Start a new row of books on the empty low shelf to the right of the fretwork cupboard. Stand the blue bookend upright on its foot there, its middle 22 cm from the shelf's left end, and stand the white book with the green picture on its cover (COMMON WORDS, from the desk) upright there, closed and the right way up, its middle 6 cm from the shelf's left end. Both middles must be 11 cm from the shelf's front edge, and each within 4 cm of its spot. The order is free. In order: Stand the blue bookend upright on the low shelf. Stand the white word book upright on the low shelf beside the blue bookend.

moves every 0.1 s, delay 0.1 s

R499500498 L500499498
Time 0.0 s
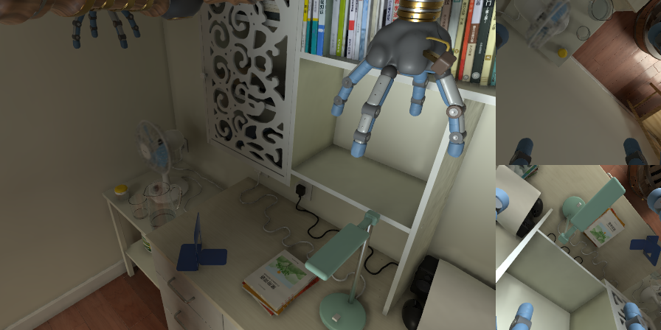C533 R564568391500600500429500571195t500390679i609500679m500609679r391500679e466516422 L378569564500600500571500429195t500610679i610500679m500390679r390500679e431500473

R496501499499499499500t500506500i494500500m500494500r506500500e495498502
R489503500497498497500t500512500i489500500m500489500r511500500e483493507
R479507502494496495500t500511500i489500500m500489500r511500500e467503510
R469512503491494492500t500509500i489500500m500489500r511500500
R470511503491494492500t500506500i489500500m500489500r511500500 L498499499
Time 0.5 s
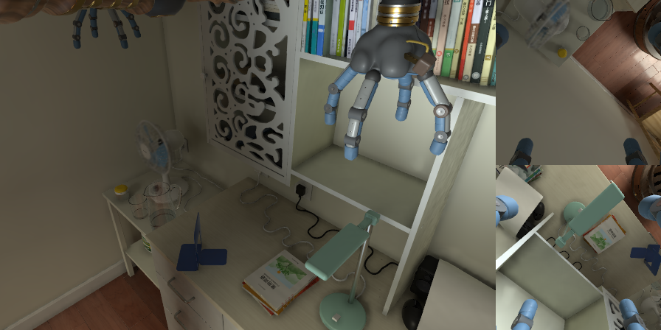C533 R558571392506600494426509567176t500402679i598500679m500598679r402500679e458515425 L379569563500600500571500429195t500610679i610500679m500390679r390500679e431500473

R478508502493496494500t500505500i489500500m500489500r511500500
R488505500496498497500t500505500i489500500m500489500r511500500
Rt500507500i489500500m500489500r511500500
Rt500508500i489500500m500489500r511500500
Rt500508500i489500500m500489500r511500500
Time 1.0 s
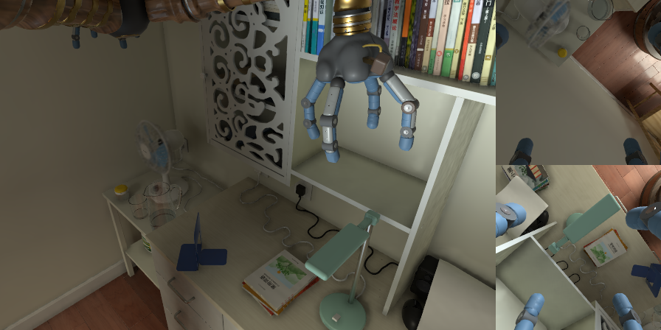C533 R550574393515598486424521562149t500412679i581500679m500581679r419500679e440525427 L378569564500600500571500429195t500610679i610500679m500390679r390500679e431500473

R499500498t500508500i489500500m500489500r511500500
Rt500509500i489500500m500489500r511500500
Rt500509500i488500500m500488500r512500500
R497498498t500509500i488500500m500488500r512500500
R498499497t500509500i488500500m500488500r512500500
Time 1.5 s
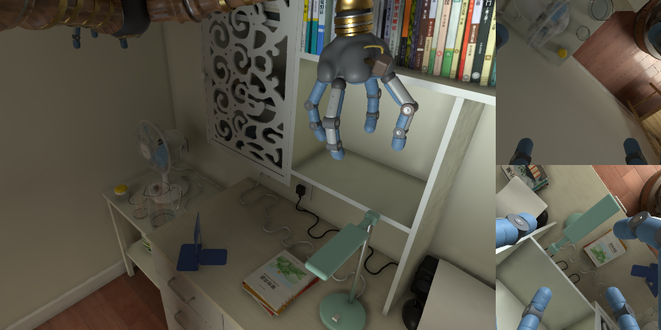C533 R550575393514598486424520562119t500426679i565500679m500565679r435500679e440525427 L378569564500600500571500429195t500610679i610500679m500390679r390500679e431500473

Rt500511500i487500500m500487500r513500500
R500500497t500512500i487500500m500487500r513500500 L501498497
Rt500512500i487500500m500487500r513500500
Rt500513500i487500500m500487500r513500500
Rt500513499i487500499m500487499r513500499
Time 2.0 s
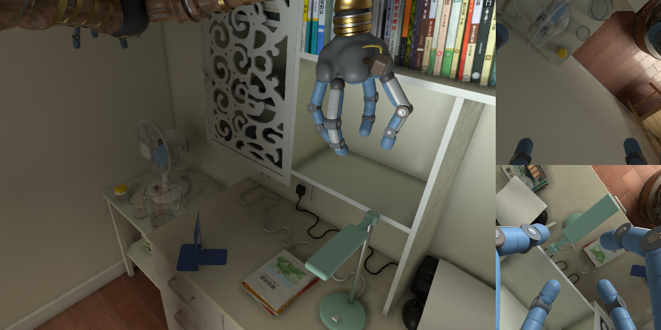C533 R549575393514598486424520562083t500443679i546500679m500546679r454500679e440525427 L378569564500600500571500429195t500610679i610500679m500390679r390500679e431500473

Rt500513499i488500499m500488499r512500499
Rt500513500i494500500m500494500r506500500 L500499498
Rt500512500i495500500m500495500r505500500
R501503498t500511500i498500500 L500502498
R501510498t500503498i492500497m500492497r508500497e503512499 L500508498e499511501
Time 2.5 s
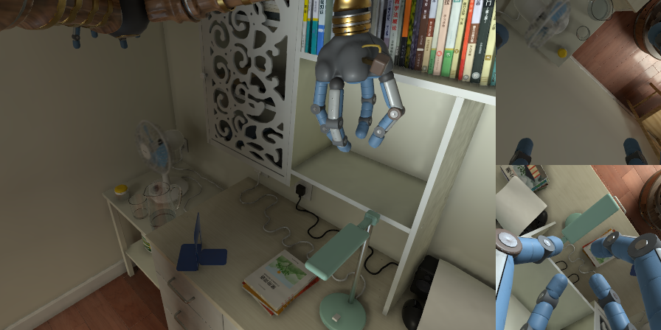C533 R549575393514598486424520562050t500463679i533500679m500533679r467500679e440525427 L378569564500600500571500429195t500610679i610500679m500390679r390500679e431500473

R500517498t500499500i499500500m500499500r501500500e503520499 L500516498e499519501
R500523498t500502499i497500499m500497499r503500499e502523499 L500522498e499524501
R500523498t500509497i491500496m500491496r509500496e502521499 L500522498e499523501
R500520498t500515494i482500491m500482491r518500491e502519500 L500519498e499521501
R500518498t500513495i482500491m500482491r518500491e502520500 L500518498e499521501
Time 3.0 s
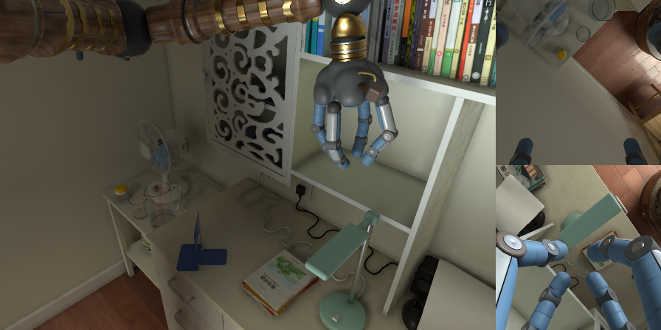C533 R549586393514598485424520562034t500471676i525500676m500524676r476500676e440534427 L378580564500600500571500429195t500610679i610500679m500390679r390500679e431509473

R500518498t500493503i510500504m500510504r490500504e502520500 L500517497e499521501
R500517498t500490506i517500508m500517508r483500508e503519500 L500516497e499520501
R500513498e503517500 L500512498e499518502
hold
hold
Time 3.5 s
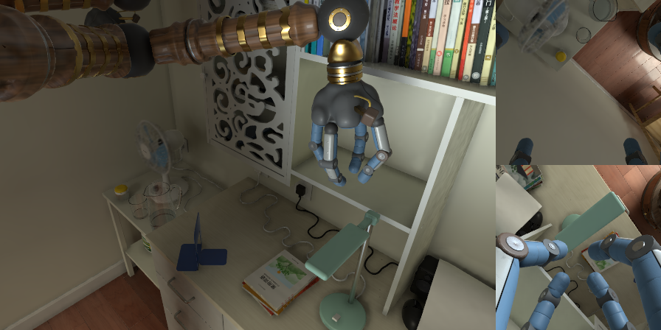C533 R549595393514598486424520562042t500468679i530500678m500530678r470500678e440545427 L378589564500600500571500429195t500610679i610500679m500390679r390500679e431519473

hold
R499501497
hold
hold
R500500499499500500500
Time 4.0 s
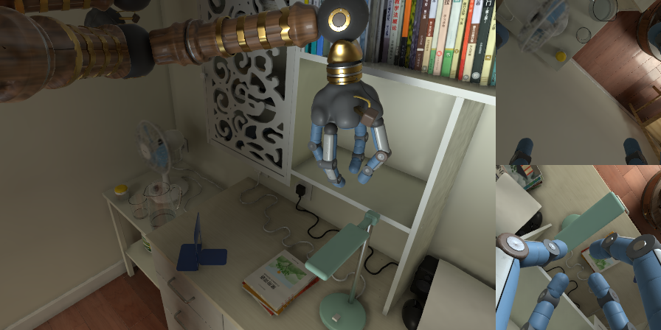C533 R549594393514598486424520562043t500468679i531500679m500531679r469500679e440545427 L378589564500600500571500429195t500610679i610500679m500390679r390500679e431520473

R500500498
R500500498499499499500
R500501498499499499500
R500501498498499499500
R500502497498498499500e500511498 L500499498
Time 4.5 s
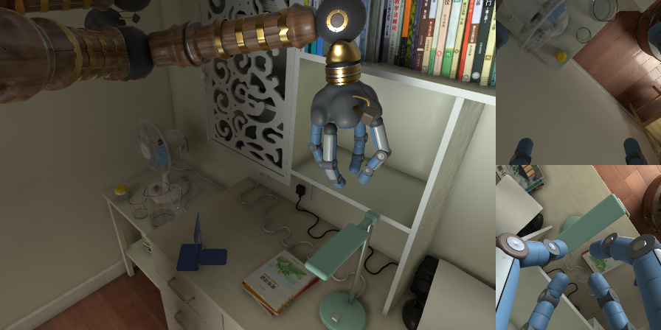C533 R549595393515597483424522561043t500468679i531500679m500531679r469500679e439546427 L378589564500600500571500429195t500610679i610500679m500390679r390500679e431520473

R500502498497498498500e499513497
R500503498497498498500
R501502498497497498500e497513496
R501503497496497497500
R500503498495497497500e495518494
